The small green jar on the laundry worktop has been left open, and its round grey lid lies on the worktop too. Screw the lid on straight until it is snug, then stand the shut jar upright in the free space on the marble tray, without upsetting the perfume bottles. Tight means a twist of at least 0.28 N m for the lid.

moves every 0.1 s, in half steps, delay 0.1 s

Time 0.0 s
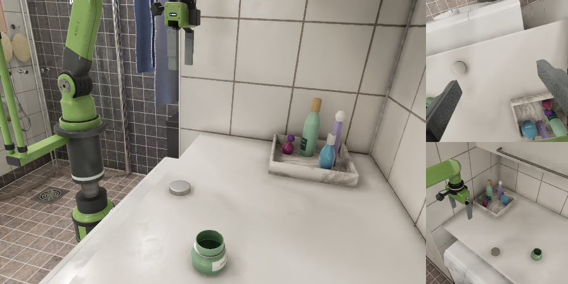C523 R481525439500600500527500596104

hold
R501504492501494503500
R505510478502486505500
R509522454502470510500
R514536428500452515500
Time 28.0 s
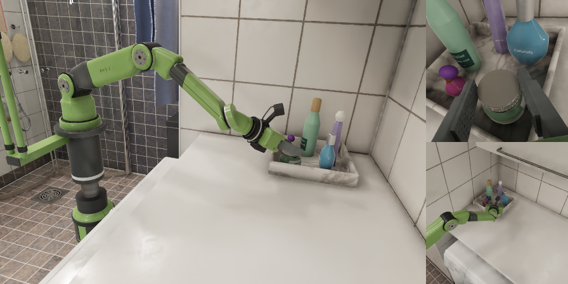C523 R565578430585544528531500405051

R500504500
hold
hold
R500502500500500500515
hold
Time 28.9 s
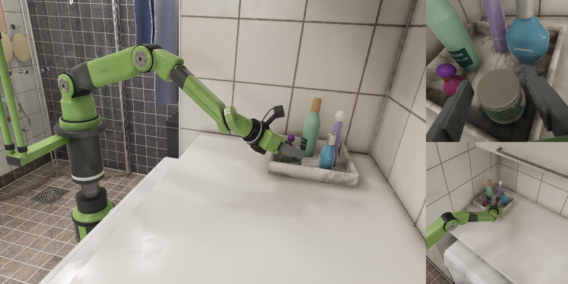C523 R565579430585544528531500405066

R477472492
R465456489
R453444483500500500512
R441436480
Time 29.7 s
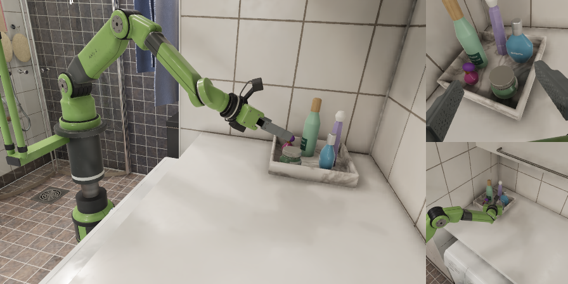C523 R547560424586543527530500405099

R477480492
R490490498
R497498501
hold
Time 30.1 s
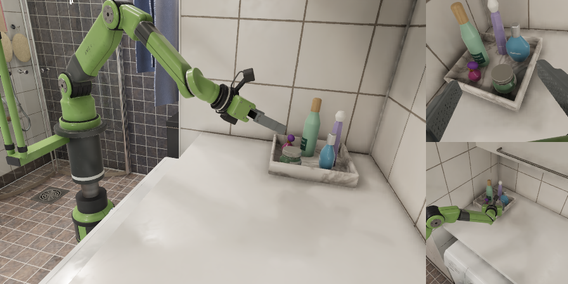C523 R542556423586543527530500405103

hold
hold
hold
hold
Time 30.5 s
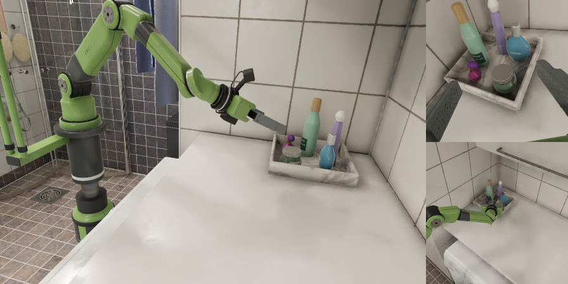C523 R542556423586544527530500405103

hold
hold
hold
hold
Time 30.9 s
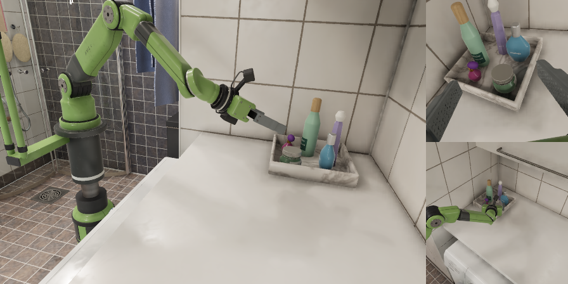C523 R542556423586544527530500405103

done
